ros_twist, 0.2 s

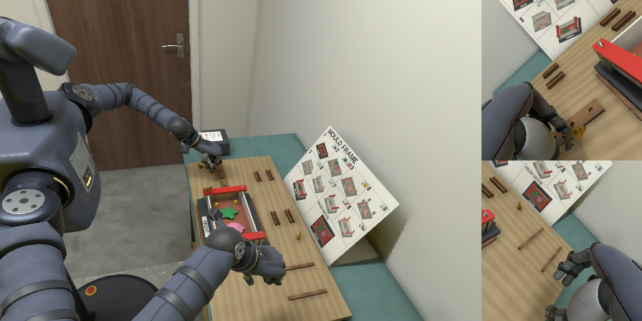R 515 -305 185, 0 0 -100, 98 20 0, 33, tips 15 23 124, 24 71 125, 6 71 126, -10 40 66, -21 39 59. L 497 229 85, 10 -1 -99, -99 11 -10, 0, tips 14 -36 124, 17 -49 125, 6 -43 70, -10 -40 63, -19 -36 59. Base. Camera 328 -667 847, 23 75 -62, 97 -24 7

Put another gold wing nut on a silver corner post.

right_twist: {linear: {x: 0.000, y: 0.000, z: 0.000}, angular: {x: 0.00, y: 0.00, z: 0.00}}
right_gripper: {position: 0.034}
right_thumb: {thumb_x: 0.000, thumb_y: 0.000, thumb_z: 0.000}
right_index: {index_x: 0.000, index_y: 0.000, index_z: 0.000}
right_middle: {middle_x: 0.000, middle_y: 0.000, middle_z: 0.000}
right_ring: {ring_x: 0.000, ring_y: 0.000, ring_z: 0.000}
right_little: {little_x: 0.000, little_y: 0.000, little_z: 0.000}
left_twist: {linear: {x: 0.092, y: -0.109, z: 0.085}, angular: {x: 0.01, y: -0.01, z: -0.89}}
left_gripper: {position: 0.000}
left_thumb: {thumb_x: 0.000, thumb_y: 0.000, thumb_z: 0.000}
left_index: {index_x: 0.000, index_y: 0.000, index_z: 0.000}
left_middle: {middle_x: 0.000, middle_y: 0.000, middle_z: 0.000}
left_ring: {ring_x: 0.000, ring_y: 0.000, ring_z: 0.000}
left_little: {little_x: 0.000, little_y: 0.000, little_z: 0.000}
cmd_vel: {linear: {x: 0.000, y: 0.000}, angular: {z: 0.00}}
